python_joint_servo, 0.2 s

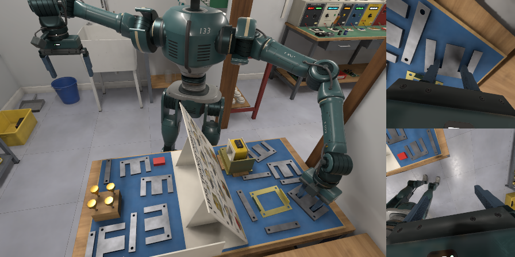R joints 142 68 -124 108 -69 99 15, 387 -352 355, -1 0 -100, 36 -93 -1, 110. L joints 84 60 -120 58 -72 59 126, 475 536 31, 0 0 -100, 74 67 1, 50. Torso joints 491. Base. Camera 935 188 693, -74 -14 -66, -22 98 4
right.servo_j([2.475, 1.194, -2.170, 1.890, -1.196, 1.727, 0.258])
right.gripper.move(0.110)
left.servo_j([1.471, 1.049, -2.101, 1.019, -1.265, 1.021, 2.201])
left.gripper.move(0.050)
torso.move(0.491)
base.move(0.000, 0.000, 0.000)

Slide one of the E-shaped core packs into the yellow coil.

left.servo_j([1.454, 1.041, -2.098, 1.007, -1.259, 1.009, 2.195])
